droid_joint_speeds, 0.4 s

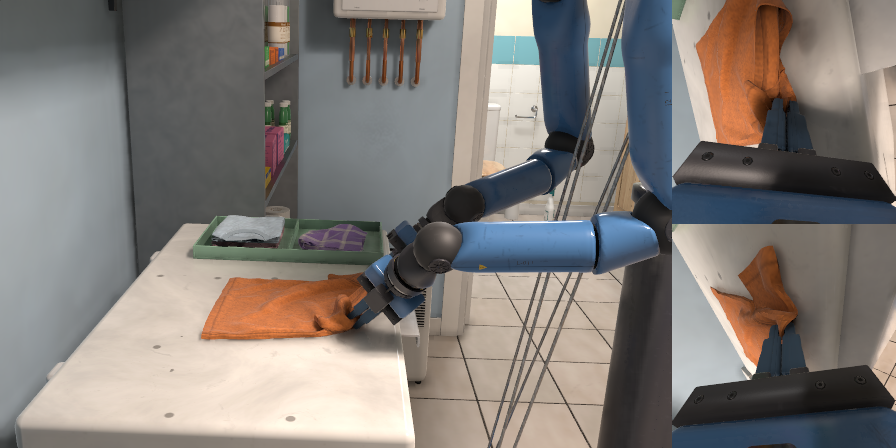R joints -39 -25 107 -33 -44 -37, 392 -74 24, 73 10 -67, -68 0 -74, 5. L joints -5 -19 105 31 -54 51, 421 92 23, 50 -46 -73, -65 35 -67, 6. Torso joints 787. Base. Camera 433 1150 502, 3 -96 -29, -100 -4 2

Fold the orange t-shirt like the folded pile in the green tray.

[0.00, -0.01, 0.03, 0.01, -0.02, -0.02, 0.76, 0.01, -0.01, 0.04, 0.00, -0.03, 0.01, 0.62, 0.000, 0.000, 0.000, 0.000]
